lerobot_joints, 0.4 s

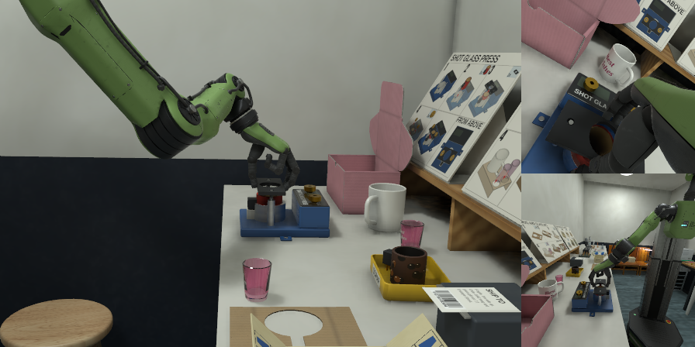R joints 12 36 90 -94 76, 470 -487 101, 1 1 -100, 15 -99 -1, 53, tips 15 11 124, 23 78 126, 6 80 126, -10 43 56. Torso joints 779. Base. Camera -750 -719 383, 96 20 -21, 21 -98 2
{"j1.pos": 12.1, "j2.pos": 36.2, "j3.pos": 90.3, "j4.pos": -94.5, "j5.pos": 76.2, "grip.pos": 55, "thumb_x.pos": 15.0, "thumb_y.pos": 11.3, "thumb_z.pos": 124.5, "index_x.pos": 23.2, "index_y.pos": 78.4, "index_z.pos": 125.5, "middle_x.pos": 6.0, "middle_y.pos": 80.3, "middle_z.pos": 125.5, "ring_x.pos": -10.1, "ring_y.pos": 42.9, "ring_z.pos": 55.9, "t1.pos": 778.6, "forward.pos": 0.0, "left.pos": 0.0, "turn_left.pos": 0.0}

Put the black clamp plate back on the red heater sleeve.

{"j1.pos": 11.6, "j2.pos": 35.8, "j3.pos": 89.1, "j4.pos": -92.9, "j5.pos": 76.5, "grip.pos": 40, "thumb_x.pos": 16.3, "thumb_y.pos": 33.9, "thumb_z.pos": 121.5, "index_x.pos": 22.6, "index_y.pos": 68.2, "index_z.pos": 124.1, "middle_x.pos": 5.5, "middle_y.pos": 68.1, "middle_z.pos": 123.1, "ring_x.pos": -10.1, "ring_y.pos": 42.9, "ring_z.pos": 55.8, "t1.pos": 778.6, "forward.pos": 0.0, "left.pos": 0.0, "turn_left.pos": 0.0}
